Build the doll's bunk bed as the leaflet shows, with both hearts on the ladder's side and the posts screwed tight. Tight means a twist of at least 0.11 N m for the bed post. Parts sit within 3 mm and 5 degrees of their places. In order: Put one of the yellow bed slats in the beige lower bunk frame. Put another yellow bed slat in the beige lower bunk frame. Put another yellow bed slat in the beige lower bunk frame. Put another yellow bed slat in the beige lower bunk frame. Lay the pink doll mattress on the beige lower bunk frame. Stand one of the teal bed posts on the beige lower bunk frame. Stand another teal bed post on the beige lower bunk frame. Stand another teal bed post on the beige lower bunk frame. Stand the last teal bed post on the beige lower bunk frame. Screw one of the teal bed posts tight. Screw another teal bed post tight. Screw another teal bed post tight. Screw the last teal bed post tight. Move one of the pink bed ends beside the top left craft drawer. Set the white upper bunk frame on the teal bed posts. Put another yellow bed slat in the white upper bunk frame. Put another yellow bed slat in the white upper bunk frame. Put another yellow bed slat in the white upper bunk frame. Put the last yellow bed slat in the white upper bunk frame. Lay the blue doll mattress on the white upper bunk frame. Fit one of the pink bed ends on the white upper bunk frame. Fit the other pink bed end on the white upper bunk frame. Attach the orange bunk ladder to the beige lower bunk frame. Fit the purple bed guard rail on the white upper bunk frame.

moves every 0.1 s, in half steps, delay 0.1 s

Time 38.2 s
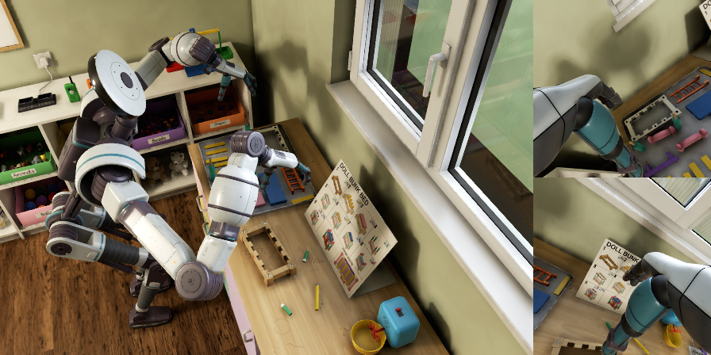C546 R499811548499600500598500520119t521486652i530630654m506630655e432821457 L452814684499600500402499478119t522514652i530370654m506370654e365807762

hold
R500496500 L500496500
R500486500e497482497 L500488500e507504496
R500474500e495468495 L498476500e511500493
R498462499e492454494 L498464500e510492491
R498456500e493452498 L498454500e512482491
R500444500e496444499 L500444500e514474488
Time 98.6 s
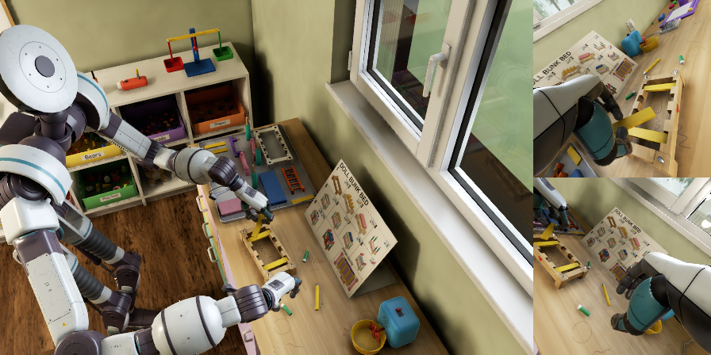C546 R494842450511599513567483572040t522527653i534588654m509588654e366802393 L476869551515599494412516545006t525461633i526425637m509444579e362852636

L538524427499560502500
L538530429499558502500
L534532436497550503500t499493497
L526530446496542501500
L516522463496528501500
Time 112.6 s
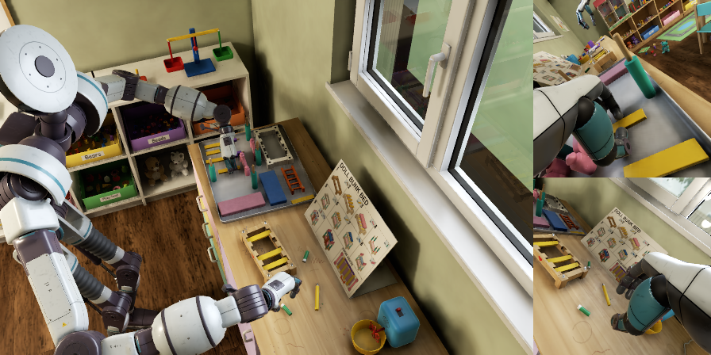C546 R494842449511599513567483572040t522527653i534588654m509588654e366802393 L439892649504599484472516595006t524462632i527425635m509446592e330805697

L501492496t501494499i501506498m500500496
L503474489m500500496
L510452473t500493498i501507497m500500496
L517436453500498500500m500500496
L523432433
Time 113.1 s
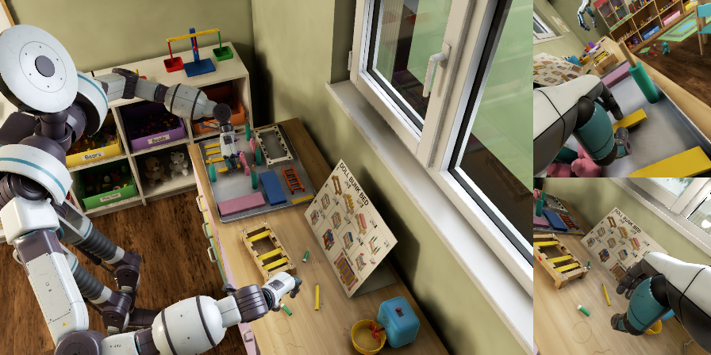C546 R494842450511599513567483572040t522527653i534588654m509588654e366802393 L440887647504599484472516595006t525462633i527425635m509446585e330803698

L528434419500496500500m500500496e528486506
L532440410500496500500
L535446405500496500500
L538456400500496500500t501493497m500499498
L537468398500496500500
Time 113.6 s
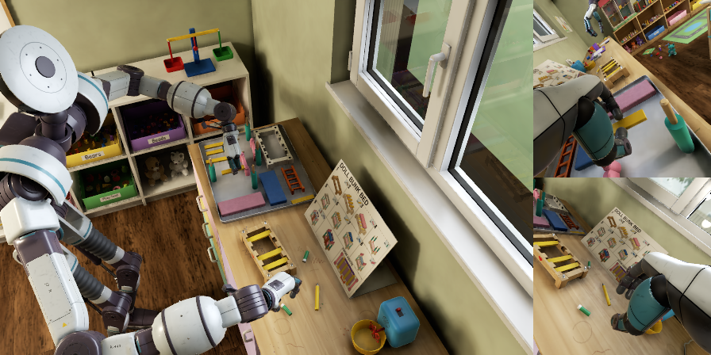C546 R494842450511599513567483572040t522527653i534588654m509588654e366802393 L447872627504599486469515594006t524462633i527425635m509446580e338802698

L539484396500496498500
L538498394500494498500
L538508392
L538510392500496500500
L540510392500496500500
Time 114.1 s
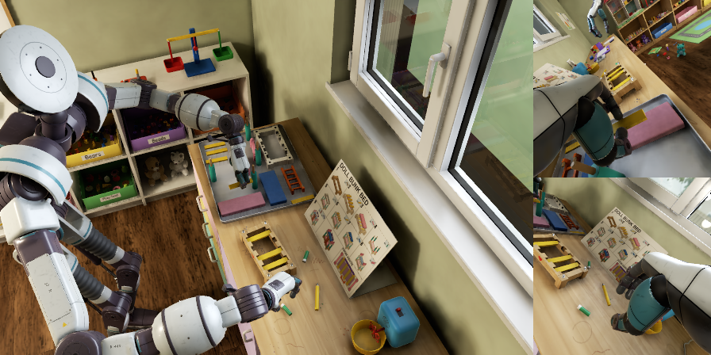C546 R494842450511599513567483572040t522527653i534588654m509588654e366802393 L456869601504599486465514593007t524462633i527425635m509445579e351814688

L540512392500494500500
L538512392500494498500
L538512392500494498500
L538512392
L538512392502494500500
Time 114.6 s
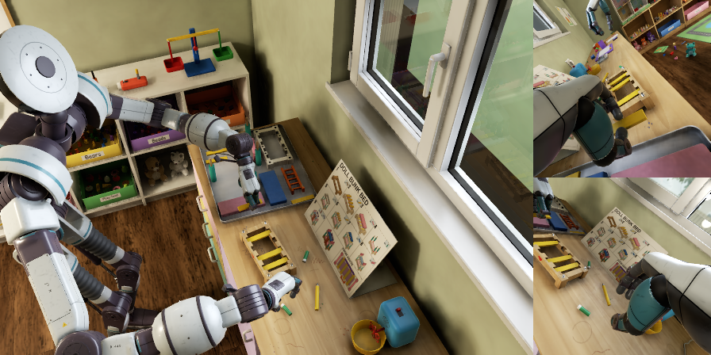C546 R494842450511599513567483572040t522527653i534588654m509588654e366802393 L466872575504599487461514591007t524462633i527425635m509445579e366827671

L538514392502494500500
L537514390502494500500
L533516397500496498500
L529514409500496498500
L520516431
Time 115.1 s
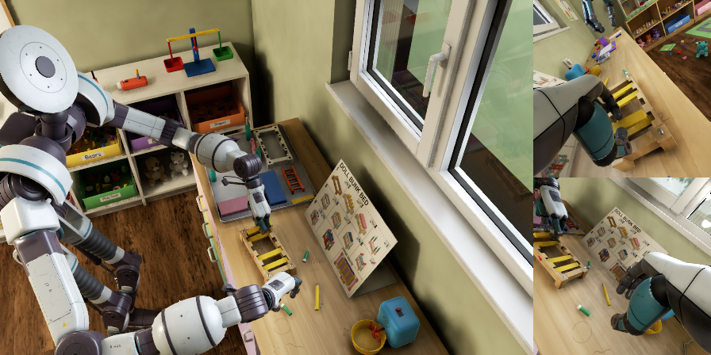C546 R494842450511599513567483572040t522527653i534588654m509588654e366802393 L476876548504599488457513590007t524462633i527425635m509445579e380836650

L514512455
L505510478500498498500
L502504493
hold
hold
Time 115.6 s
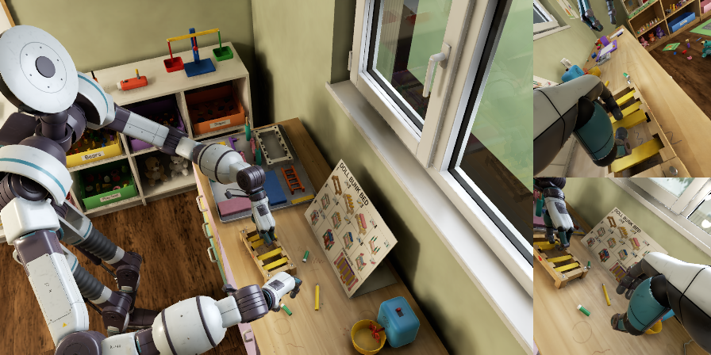C546 R494842450511599513567483572040t522527653i534588654m509588654e366802393 L479878537505599488456513589007t524462633i527425635m509445579e383839641

hold
L500504498503500505500
L500508498505500511500
L499512496505500511500
L500516498
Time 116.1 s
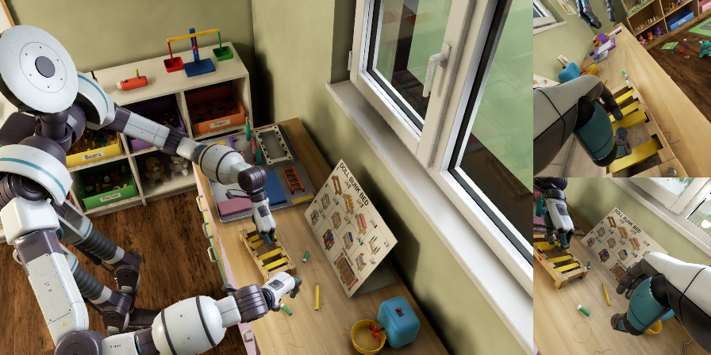C546 R494842450511599513567483572040t522527653i534588654m509588654e366802393 L479879537501599490455510589007t524462633i527425635m509445579e385838640

L500518498501500504500
L500518500
L500516500
L498516500
L500512500
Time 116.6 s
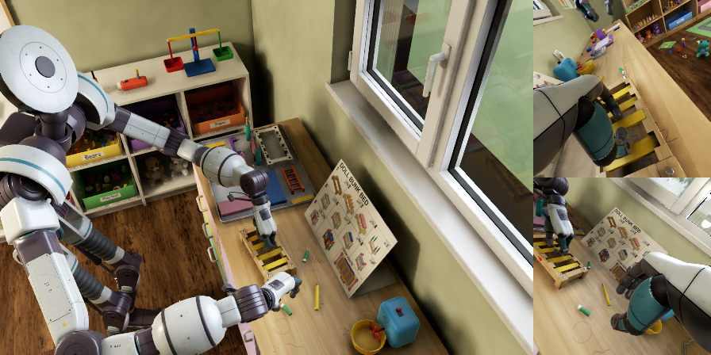C546 R494842450511599513567483572040t522527653i534588654m509588654e366802393 L479884537498600490455508589007t524462633i527426635m509445579e385839638

L500508500
L500504500
hold
hold
Lt501497499i501503499
Lt500501500i500501500
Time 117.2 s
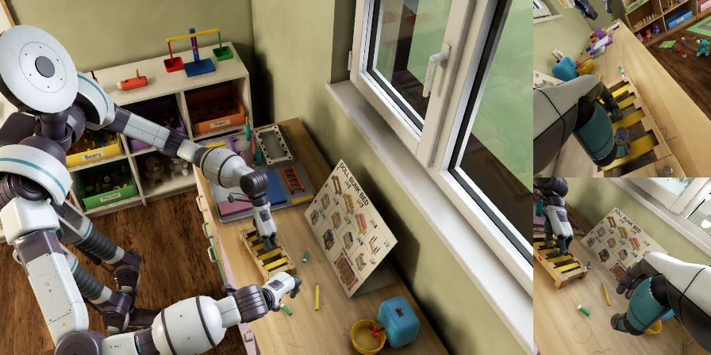C546 R494842450511599513567483572040t522527653i534588654m509588654e366802393 L479885537498600491455508589007t524462633i527425636m509445579e385839638

Li500499500
hold
Lt500502500i500498499
Lt500503500i500498500
Lt500506501i499496500
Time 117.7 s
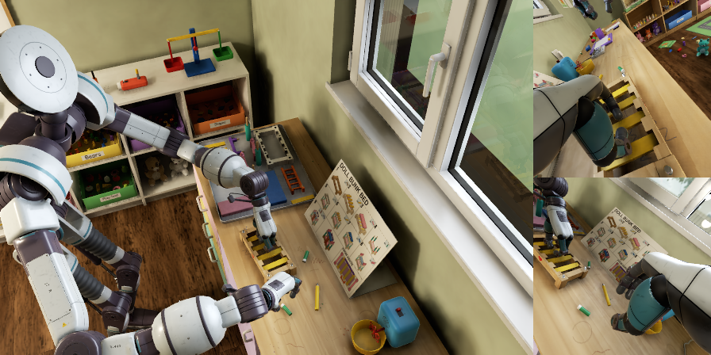C546 R494842450511599513567483572040t522527653i534588654m509588654e366802393 L479885537498600491455507589007t524462633i527424635m509445579e385839638

Lt500506501
Lt500506501
Lt500505501
L499496502
L499480502t500503501
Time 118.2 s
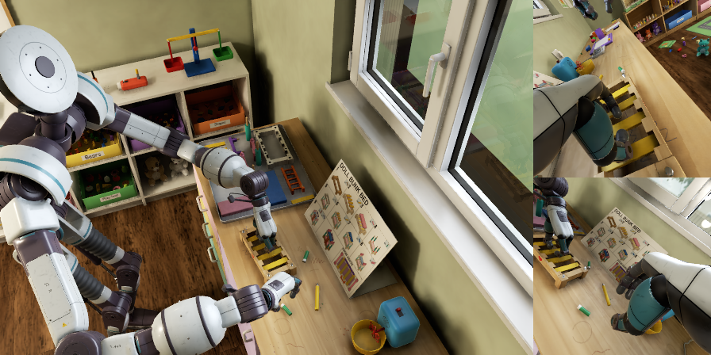C546 R494842449511599513567483572040t522527653i534588654m509588654e366802393 L479884536498600491455507589014t524467632i526421635m509445579e385839638

L500462502t500502500
L502448500t500497501i500499500m500501506
L500452500t500495500m500502509
L500464500m500502509
L500480500m500500508
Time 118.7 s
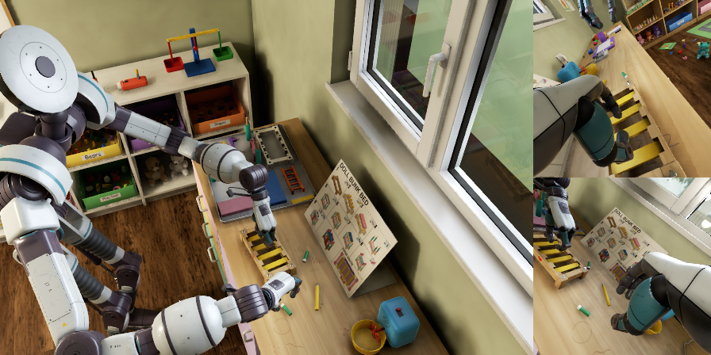C546 R494842450511599513567483572040t522527653i534588654m509588654e366802393 L479876537499600490455508589014t524467634i526420636m509446584e387837639

Lm500499505
hold
Lm500499502
hold
hold
Lt500503505i499494506m499500505
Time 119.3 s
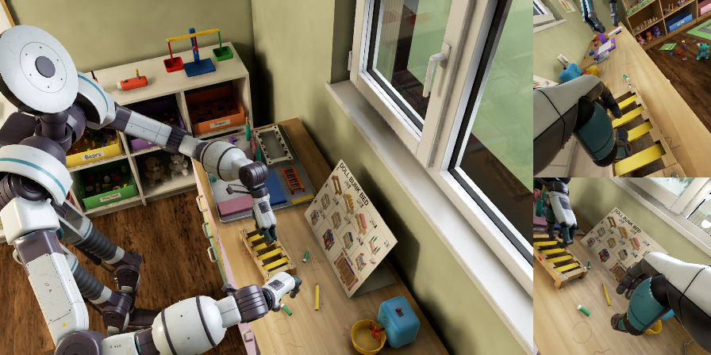C546 R494842450511599513567483572040t522527653i534588654m509588654e366802393 L479873537499600490455508589011t524465633i526420636m509446593e388836640

Lt500516516i500479517m499497525
Lt500531520i502463519m498472550
Lt501539514i505461511m500434554
Lt499531505i507473501m501436535
Lt497518499i506488498m503451511
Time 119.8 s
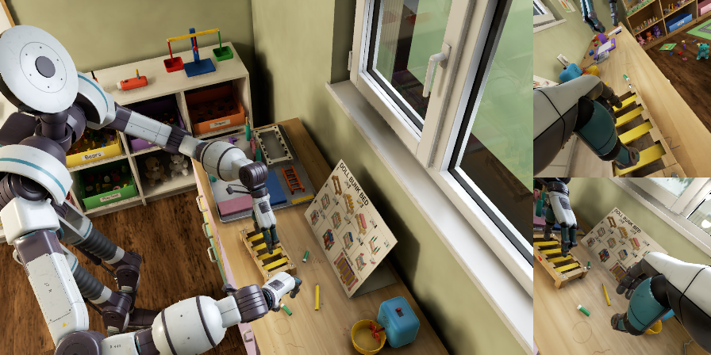C546 R494842450511599513567483572040t522527653i534588654m509588654e366802393 L479873537499600490455508589089t525500654i528377655m507404651e388836640

Lt497509498i504496499m502478500
hold
hold
L493492522502500500500t500495501i500502501m500502500
L483484547504502499500t500491501i500505501m500506500
